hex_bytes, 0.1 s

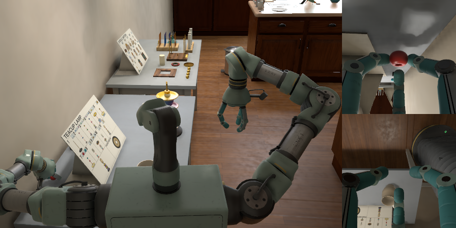R 211 584 1016, 0 100 0, -59 0 -81, 39, tips 0 -28 146, 24 14 146, -23 14 146. L -561 918 1189, 2 78 63, -88 31 -36, 25, tips 0 23 146, 21 -12 146, -13 -7 143. Base. Camera 1704, -1 47 89, 100 3 0

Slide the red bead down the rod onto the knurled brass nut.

800800800800800800B9E8008008008008008008008008008A482C7947DF7ED7D2EE4800800800800800800800800800800800800
